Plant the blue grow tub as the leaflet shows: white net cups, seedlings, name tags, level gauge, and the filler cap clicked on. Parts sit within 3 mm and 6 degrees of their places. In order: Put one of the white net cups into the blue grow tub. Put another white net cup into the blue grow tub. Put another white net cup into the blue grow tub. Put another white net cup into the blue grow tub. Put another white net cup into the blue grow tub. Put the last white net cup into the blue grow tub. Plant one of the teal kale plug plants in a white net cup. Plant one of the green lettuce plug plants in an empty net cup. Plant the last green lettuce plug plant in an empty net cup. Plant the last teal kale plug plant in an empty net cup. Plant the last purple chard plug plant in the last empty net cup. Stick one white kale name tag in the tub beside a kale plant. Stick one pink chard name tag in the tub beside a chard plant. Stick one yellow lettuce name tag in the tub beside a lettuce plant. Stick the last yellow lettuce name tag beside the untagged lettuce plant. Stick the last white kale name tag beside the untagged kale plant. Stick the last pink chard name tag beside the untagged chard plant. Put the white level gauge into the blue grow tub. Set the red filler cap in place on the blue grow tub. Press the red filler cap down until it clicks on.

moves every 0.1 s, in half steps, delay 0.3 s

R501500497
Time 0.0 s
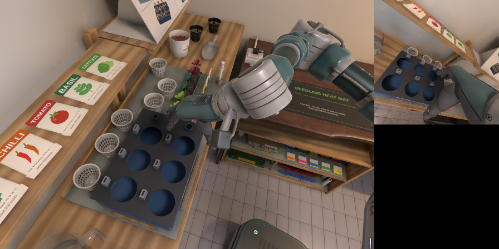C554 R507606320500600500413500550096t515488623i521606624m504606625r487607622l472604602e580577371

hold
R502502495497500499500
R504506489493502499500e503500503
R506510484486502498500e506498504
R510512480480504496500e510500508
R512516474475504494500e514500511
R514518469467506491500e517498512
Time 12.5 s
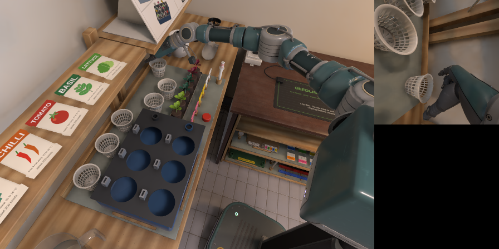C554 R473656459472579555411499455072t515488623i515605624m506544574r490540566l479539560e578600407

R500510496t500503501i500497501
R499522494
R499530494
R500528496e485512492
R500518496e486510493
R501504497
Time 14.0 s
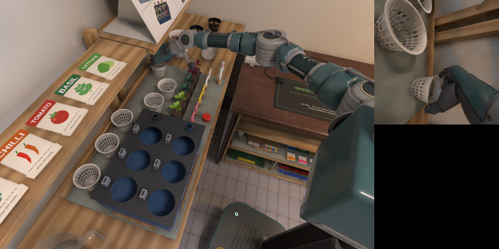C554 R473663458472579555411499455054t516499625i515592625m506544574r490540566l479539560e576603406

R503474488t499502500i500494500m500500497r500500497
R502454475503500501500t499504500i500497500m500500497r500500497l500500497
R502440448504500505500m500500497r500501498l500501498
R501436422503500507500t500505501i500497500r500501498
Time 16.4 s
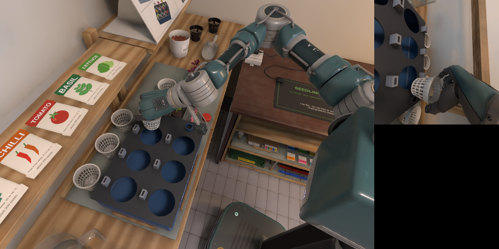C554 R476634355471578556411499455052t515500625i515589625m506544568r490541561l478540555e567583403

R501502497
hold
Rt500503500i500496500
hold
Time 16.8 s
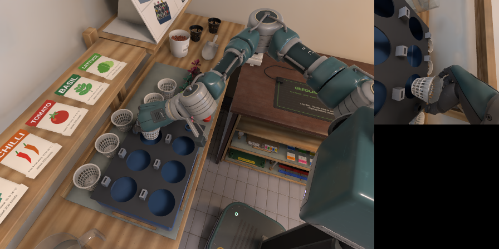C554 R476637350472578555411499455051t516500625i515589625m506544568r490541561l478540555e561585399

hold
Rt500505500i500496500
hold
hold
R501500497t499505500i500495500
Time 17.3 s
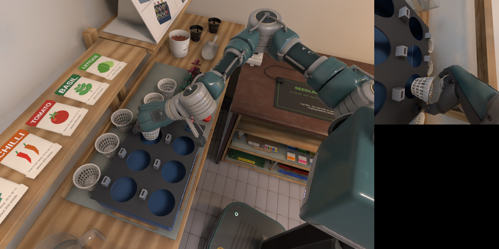C554 R476637350472579555411499455051t516500625i515588625m506544568r490541561l478540555e561585399

R502500499t499505500
hold
R501500497t500505501
hold
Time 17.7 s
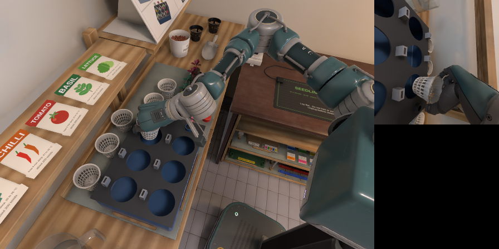C554 R476637350472578555411499455049t516502624i515587625m506544568r490541561l478540555e561585399

hold
R500518496503500497500
R500536496504500494500
R498550496504500494500
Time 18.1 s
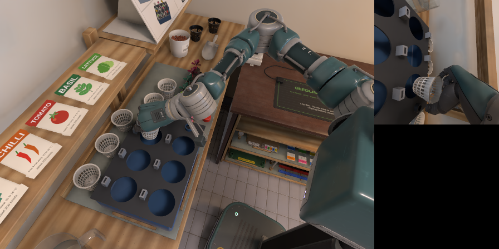C554 R476637350472579555411499455048t515502625i515587625m506544568r490541561l478540555e562585399

R499554498
R503552497
R503542497e499524498
R501526497e500508500
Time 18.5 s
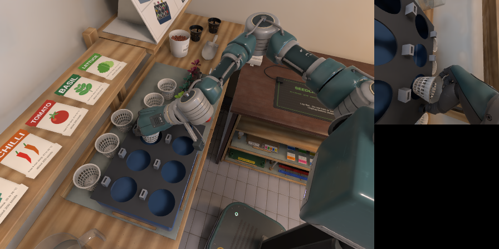C554 R475644350474578556411503455048t515502625i515587625m506544568r490541561l478540555e560588398

R501512497e500502500
hold
R501500497
hold
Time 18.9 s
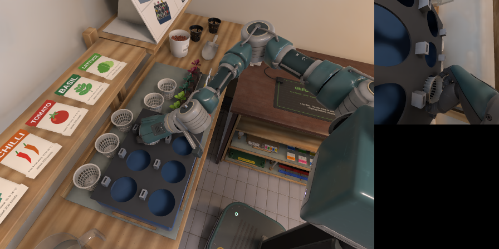C554 R476653350474578557411504455048t515502625i515587625m506544568r490541561l478540555e559593398

hold
Rt500502500i500498500
Rt500499500i500501500
hold
Rt500498500i500502500
Rt500498500i500503500
Rt500497500i500503500
Rt500492500i501513500m500500502r500500502l500500501
Rt500490498i501515499m500500504l500499503
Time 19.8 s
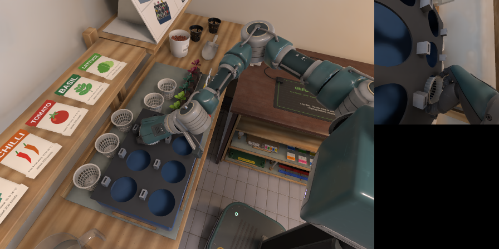C554 R476653350474578557411503455051t515500625i514588625m506544568r490541561l478540555e559593398

Rt500492498i502514497m500500505
Rt500495499i501507498r500500502l501499503
Ri500502500m500500502
Rr500500502
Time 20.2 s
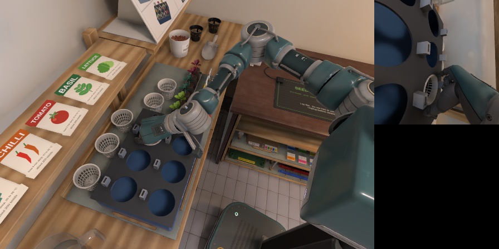C554 R476653350474578557411503455067t515491624i515603624m506544571r490541563l478540557e559593398

hold
Rr500499501
R495490503500498500500
R485472509500494500500
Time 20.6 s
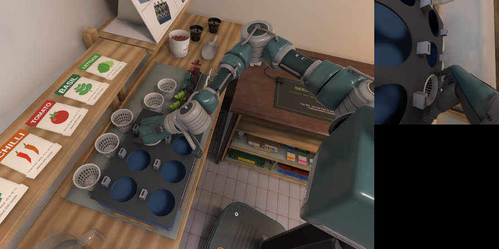C554 R476653350474578557411504455072t515488623i515605624m506544574r490541565l479539559e559593398

R465464525500488500500
R441472545500480500500
R426488559498474501500
R420504566498472501500e501486502
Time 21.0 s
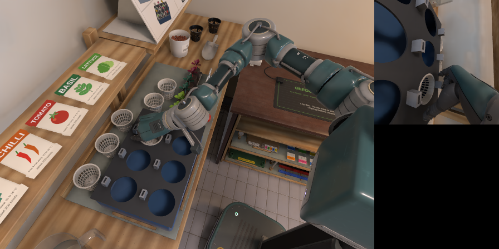C554 R473650352473578556412503452072t515488623i515604624m506544574r490540566l479539559e560592398

R425522566496472502500e491492495
R428532564497472503500
R441538554497476503500
R459536539497484503500
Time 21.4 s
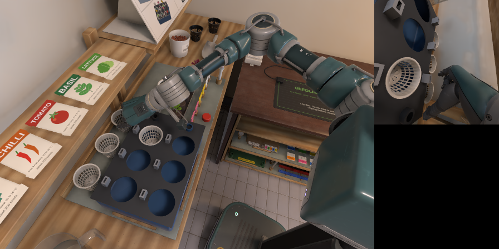C554 R457648364463579549422503437072t515488623i515604624m506544574r490540566l479539559e561588399

R477526522497490503500
R492514506
R499504498
hold
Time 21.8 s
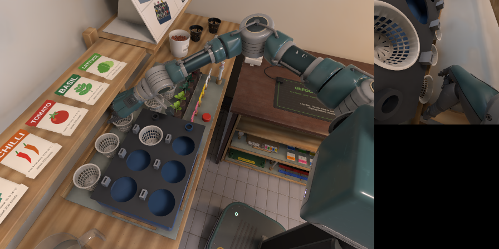C554 R446656375455579542432500427072t515488623i515604624m506544574r490540566l479539559e557588396

hold
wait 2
R502510495501500502500t500503501i500498501
R501520493i500497501
R501526493t500504501i500495501m500500498r500501498l500500498
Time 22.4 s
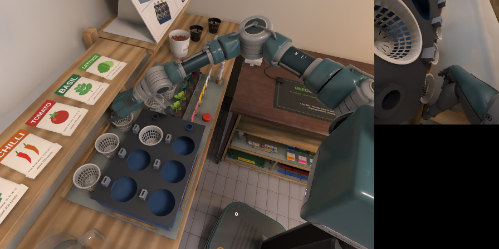C554 R445657375454579541433499426072t515488623i515604624m506544574r490540566l479539559e556589396

R500524496t500502500i500499500m500500501r500500501l500500501
R503518497i500502499m500500501l500500501
Rt500499500i500502500
R503500497501502502500
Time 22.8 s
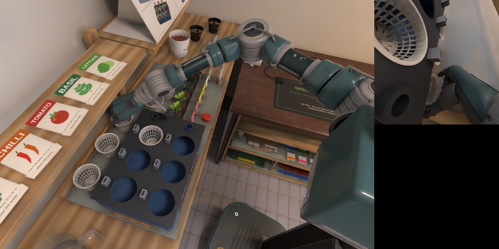C554 R445661375454579541433499426067t515491624i515601625m506544573r490540565l479539559e556592395

Ri500500501
hold
R501498497
Rt500503500i500498500
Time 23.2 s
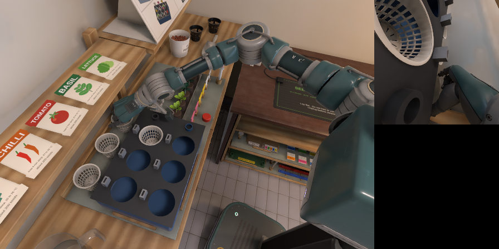C554 R445663375453578541433499426067t515491624i515602625m506544574r491540566l479539560e556594395

Rt500509500i500493500
Rt500512500i500490500
Rt500511500
Rt500501500i500502499
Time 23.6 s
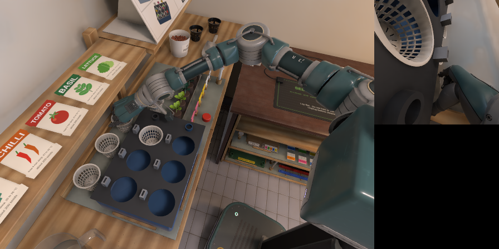C554 R445663375453578541432499426065t515492624i515600626m506544574r491540566l479539560e556594395

Rt500503501i500499501m500500498r499500498l500500499
R502496495m500500497r500500497l500500497
R503480492t500507500i500494500m500500497r500500497e497480499
R505458487501500502500i500495500m500500497r500500497l501500497e504470505
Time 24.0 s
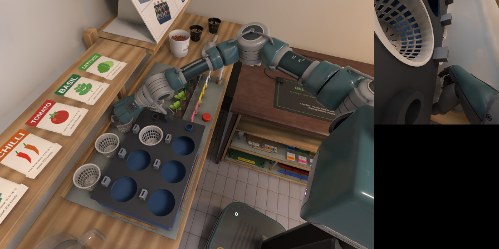C554 R445663375453578541432499426053t515501624i515594625m506544574r491540566l479539560e556594395

R509436472503500505500m500500497r500501498l500501498
R515428451502500508500r500501498
R513424437503500512500i500495501
R510430427503500516500
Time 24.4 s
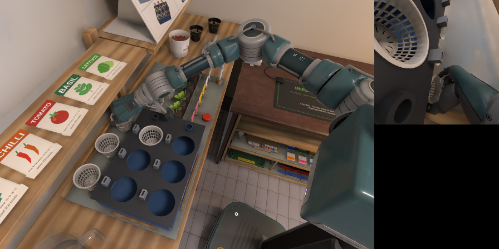C554 R445659374453578542433499426051t515503624i515593625m506544571r490540563l479539557e556590396

R511438420503500516500
R520448416502500514500
R536454417
R555460424502500499500
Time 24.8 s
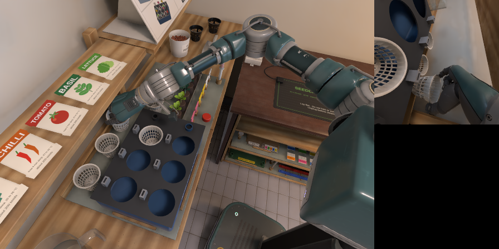C554 R447643362446573543433494426050t515503624i515593626m506544569r490541561l478540555e559589398

R567466431499500489500
R572476436498502481500
R559496433497502479500e483470488
R542520428496502482500
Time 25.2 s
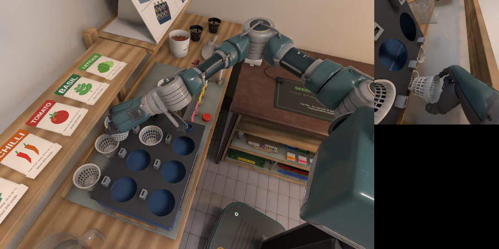C554 R455633346442569544433491426050t515503624i515592626m506544569r490541561l478540555e559590398

R522530437497502488500
R508528456497500493500
R503518479498500496500
R503510492
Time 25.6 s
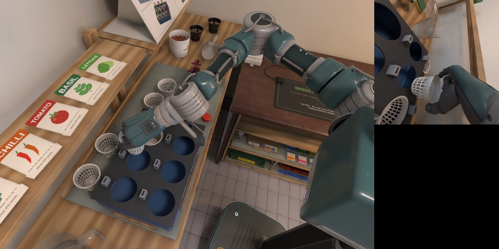C554 R467633332452577543432498427050t515504624i515592626m506544569r490541561l478540555e555586395

R501502497
hold
hold
R501518497503500503500
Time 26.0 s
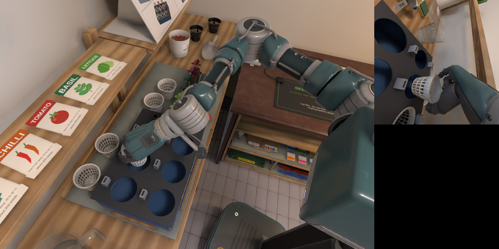C554 R468637326455579542432499427049t515504624i515592626m506544569r490541561l478540555e552588392

R502538499505500506500
R504554498
R502558499
R501554497e501532497
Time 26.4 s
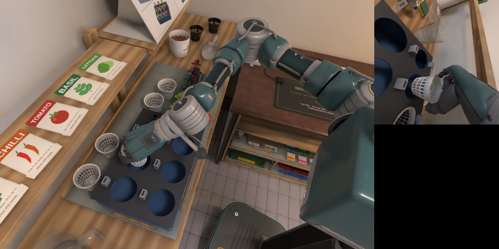C554 R468638327454578542432499427049t515504624i515592626m506544569r490541561l478540555e552589392

R501546497
R503528497
R501512497
R501502497
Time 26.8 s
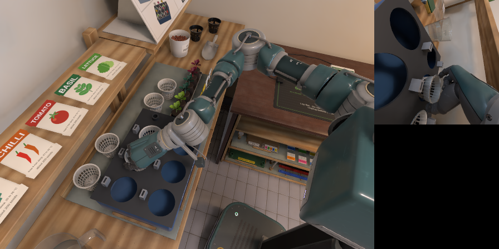C554 R468650327453577544431499427049t515504624i515592626m506544569r490541561l478540555e552597392

hold
hold
Rt500502500i500499500
Rt501500500i501500500
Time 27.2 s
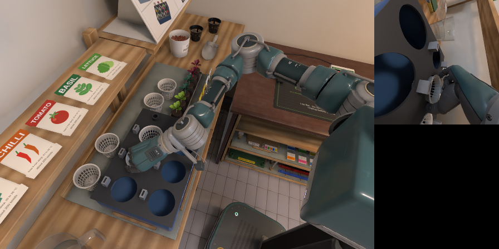C554 R469653327453577544431499427050t514504624i515592626m506544569r490541561l478540555e552599391

Rt500499500i500501500
Rt500498500i500502500
Rt500497500i500502500
Rt500497500i500503500
Rt502490500i501509499m500500502r500500502l500500501
Rt502485498i501513497m500500504l500499502
Rt502485497i501508498m500500504l501499503
Rt501492498i500502499m500500503r500500502
Rt500499500m500500502l500500502
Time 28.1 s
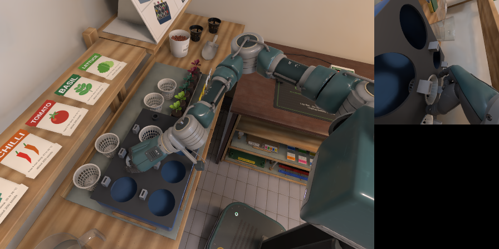C554 R469654327453577543431499427058t514498624i515598625m506544569r490541562l478540556e552600391

Rt500503501r500500502
Ri500503499l500500501
hold
R494490501
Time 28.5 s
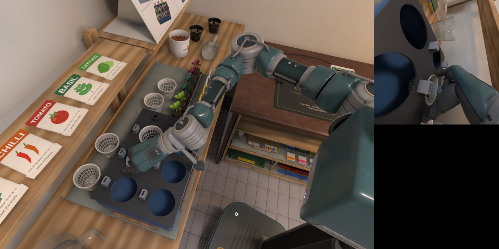C554 R468654327453577543431499427074t516484622i515603625m506544574r490541564l479539559e552600391

R482474504
R459470512499502498500
R432478525497506495500
R413488536495508494500r500500501e474480477
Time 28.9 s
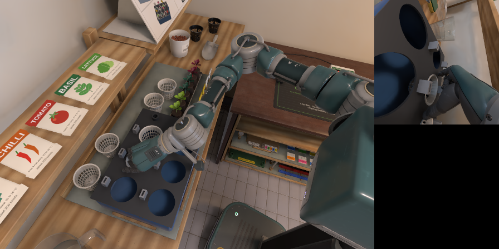C554 R468653327453577544431499427072t516488623i515604624m506544574r490541565l479539560e552599391

R407498543496508495500e472482473
R414510548496508495500
R426524554494508496500
R443530548492506497500
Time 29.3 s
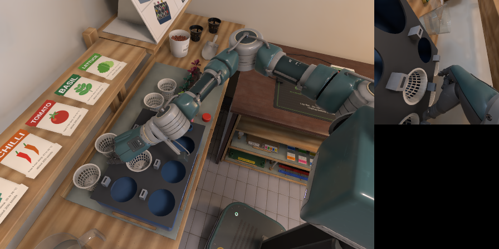C554 R455649332457579543429500430072t516488623i515604624m506544574r490541566l479539560e548594388

R466534536494504496500
R482528519497504497500
R494516507
R501506497
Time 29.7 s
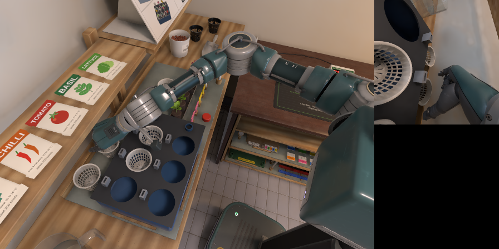C554 R439653343462582542425499434072t516488623i515605624m506544574r490541566l479539560e543595383

hold
hold
hold
hold
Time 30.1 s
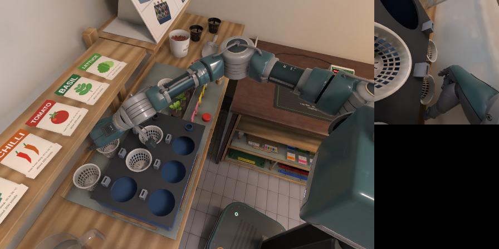C554 R437657346464584541424499435072t516488623i515605624m506544574r490541566l479539560e542597382

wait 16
R501508497t500503501i500498500
R501520497
R501528497
R501526497
R501518497
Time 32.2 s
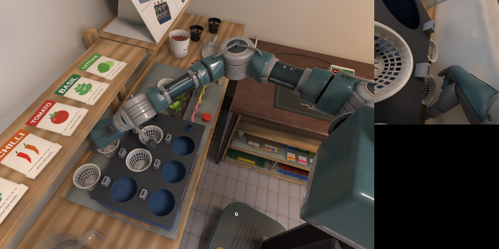C554 R437658346464584541424499435069t515489623i515602625m506544574r490541566l479539560e542598382

Ri500504499
hold
hold
Rt500508501i500496500
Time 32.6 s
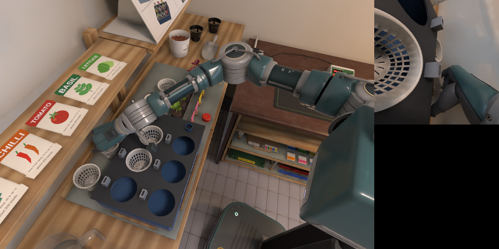C554 R437663346464584541424499435066t515490624i515598626m506544574r490541566l479539560e542601381

Rt500514501i500489501
Rt500513500i500488500
Rt500501500i500499500
Rt500501501i500498501m500500498r500500498l500500498
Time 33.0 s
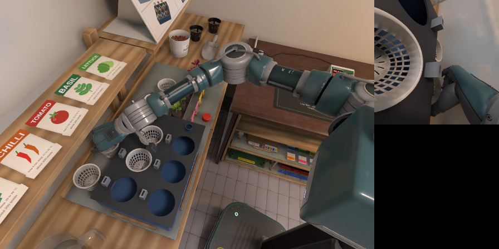C554 R437663346464584541424499435061t516495625i515598626m506544574r490541566l479539560e542601381

Rt500504501i500496501m500500497r500500497
R502486495501500502500t499507500i500493500m500500497l501500497
R504464489502500504500m500500497r500500497e500480504
R507438477502500510500t500506500m500500497l500501498e502474508
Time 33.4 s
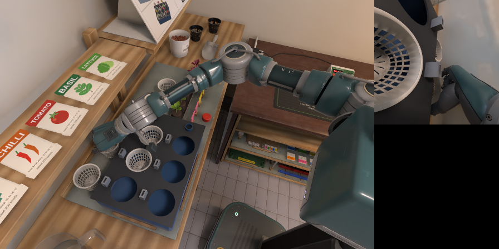C554 R437663346464584541424499435056t516499625i515595626m506544573r490541565l479539559e542601381

R511420457506502517500r499501498e501474506
R515414438508502523500l500501499
R522418424509502524500
R532430417507502521500
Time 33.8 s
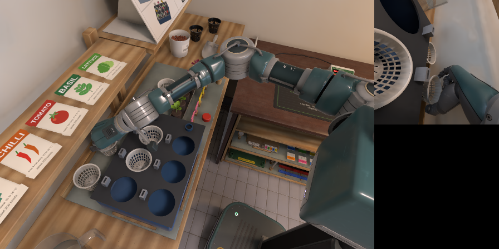C554 R438654343460581542424496435053t515500624i515593625m506544569r491541562l479540556e543598382

R546444413506502513500
R561454419502504499500e486478484
R574462431495506485500e486466484
R571478434493506475500e484470481
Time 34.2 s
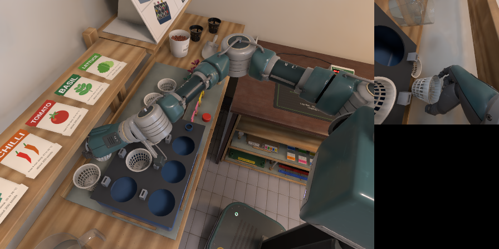C554 R443637328448571547424488436053t515501624i515592625m506544568r490541561l479540555e542595382

R555500428491504471500e475486465
R533520429491504476500e471498456
R515530442493504485500e474510459
R505526463497502493500e486516474
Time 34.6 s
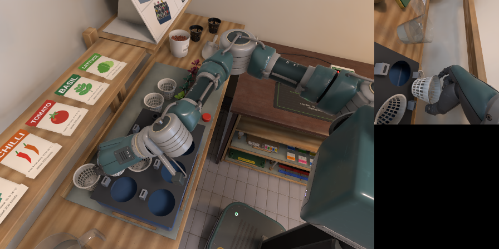C554 R457631313458578546421494439052t515501624i515592625m506544568r490541561l479540555e539589378

R501516484
R500504496
hold
hold
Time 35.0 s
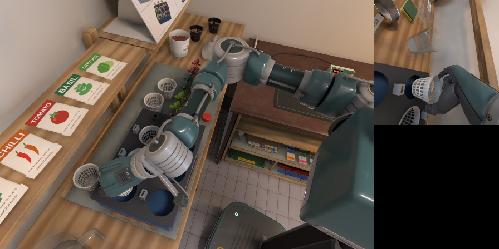C554 R460636302467584544420499440052t515501624i515592625m506544568r490541561l479540555e534591370

hold
R504518500500500504500
R507536501499500507500
R507554501
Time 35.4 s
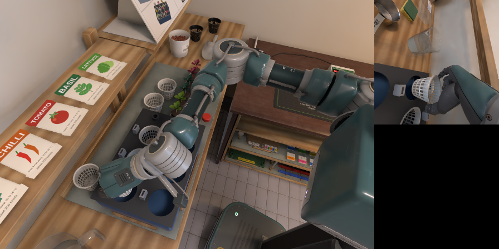C554 R460637303467584543420499440052t515501624i515592625m506544568r490541561l479540555e534591370

R502558499
R501554497
R503544497
R503528497
